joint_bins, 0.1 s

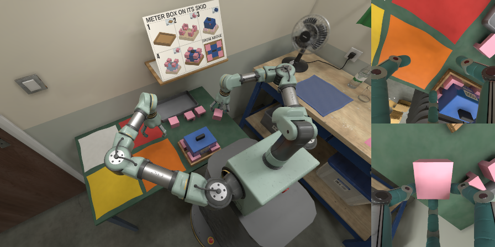R joints 103 38 -107 106 121 -90 76, 502 -177 121, 7 2 -100, 95 29 8, 37, tips 0 -38 147, 33 20 146, -3 2 145. L joints 97 47 -88 98 -124 118 -19, 508 265 179, 0 0 -100, 86 -51 0, 89, tips 0 53 146, 46 -26 147, -45 -26 147. Torso joints 325. Base. Camera -45 387 993, 51 -29 -81, -50 -87 0

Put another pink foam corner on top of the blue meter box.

129 128 129 132 130 126 122 41 128 128 128 128 128 128 128 128 128 128 128 128 128 128 128 128 161 128 128 128 128 128 128 128 128 128 128 128 128 128
